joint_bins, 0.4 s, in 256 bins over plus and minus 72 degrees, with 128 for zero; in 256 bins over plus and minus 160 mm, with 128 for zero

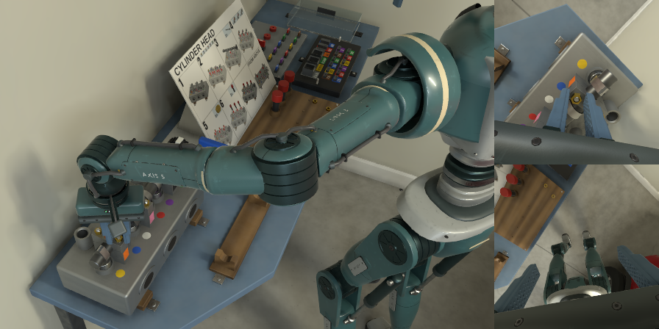R joints 120 32 -87 112 -59 97 -97, 342 -85 416, 0 0 -100, 0 -100 0, 110. L joints 77 113 -98 73 101 -73 -62, 154 728 167, 0 0 -100, 36 93 0, 21. Torso joints 477. Base. Camera -415 815 942, 59 -37 -72, -47 -88 7

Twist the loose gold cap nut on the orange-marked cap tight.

128 128 128 128 128 128 128 255 121 128 131 128 131 130 210 49 128 128 128 128
